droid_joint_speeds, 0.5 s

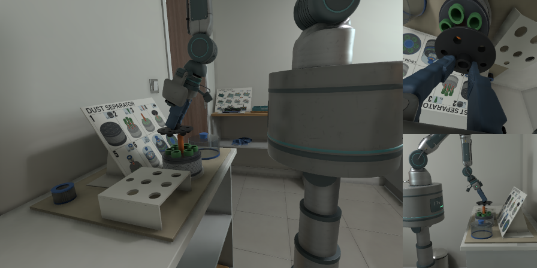R joints -40 42 138 16 -29 1, 403 272 1061, 44 20 -87, -40 91 1, 31. Torso joints 451. Base. Camera -93 702 1177, 63 -74 -23, -77 -64 -6

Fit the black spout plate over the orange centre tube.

[0.10, 0.00, 0.05, -0.12, -0.04, 0.01, 0.76, 0.000, 0.000, 0.000, 0.000]
